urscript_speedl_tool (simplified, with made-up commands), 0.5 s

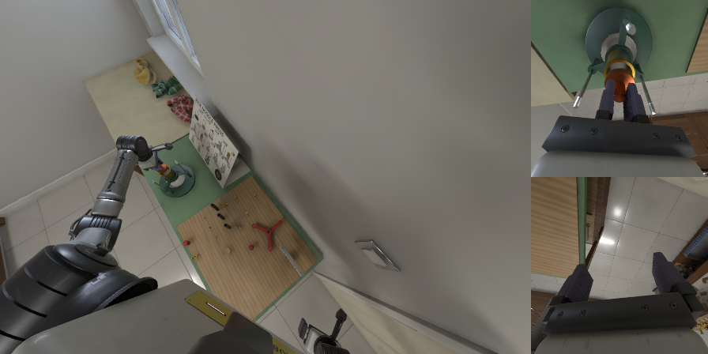R 172 757 -269, 0 100 0, 89 0 -46, 94. L -506 753 363, 0 100 -1, 29 -1 -96, 17. Base. Head 27 68. Camera 960, 0 93 38, 100 0 0

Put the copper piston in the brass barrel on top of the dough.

right: speedl(in_tool([0.000, 0.000, 0.000, 0.00, 0.00, 0.00]), a=5)
right: rq_move(0)
left: speedl(in_tool([0.001, -0.002, 0.022, 0.00, 0.00, 0.00]), a=5)
left: rq_move(228)
set_base([0.000, 0.000, 0.000])
set_head([0.00, 0.00])
